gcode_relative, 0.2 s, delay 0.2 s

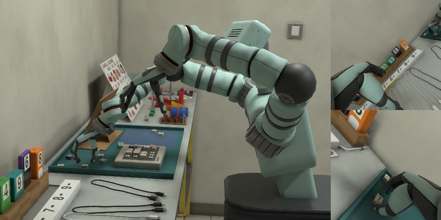R 683 -58 39, 0 0 -100, 100 2 0, 35, tips 13 15 105, 18 63 105, 3 63 105. L 439 350 316, 0 0 -100, -100 0 0, 81, tips 13 10 103, 18 -89 104, 3 -90 105. Base. Camera 278 1694 616, 8 -97 -22, -100 -9 3

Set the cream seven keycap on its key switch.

T1 G91 G1 X0.1 Y0.6 Z-7.9 A0.0 B0.0 C0.0 S22.4
T1 M100 (thumb) 0.0 -2.1 0.0
T1 M100 (index) 0.0 3.2 0.0
T1 M100 (middle) 0.0 4.1 0.0
